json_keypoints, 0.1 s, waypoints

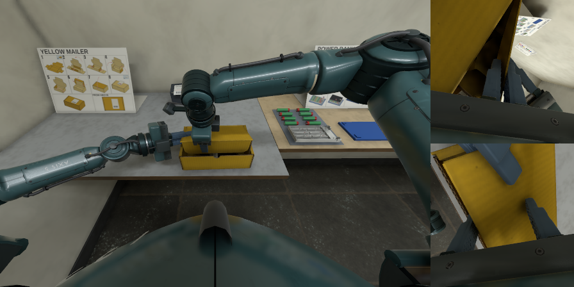R 447 32 109, 33 -1 -95, 95 -2 33, 63. L 462 83 110, 46 -87 -19, 37 -1 93, 6. Base. Head 0 46. Camera 110 0 437, 70 0 -72, 0 -100 0
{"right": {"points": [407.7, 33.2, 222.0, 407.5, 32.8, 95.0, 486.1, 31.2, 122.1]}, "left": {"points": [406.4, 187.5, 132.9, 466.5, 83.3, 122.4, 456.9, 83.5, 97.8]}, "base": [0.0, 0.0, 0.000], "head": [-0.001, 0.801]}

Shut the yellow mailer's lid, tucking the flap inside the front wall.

{"right": {"points": [410.5, 31.4, 222.1, 408.9, 30.7, 95.1, 487.4, 29.0, 121.1]}, "left": {"points": [406.9, 188.1, 131.6, 464.7, 83.3, 118.4, 457.2, 83.4, 99.9]}, "base": [-0.1, -0.3, 0.000], "head": [-0.007, 0.796]}
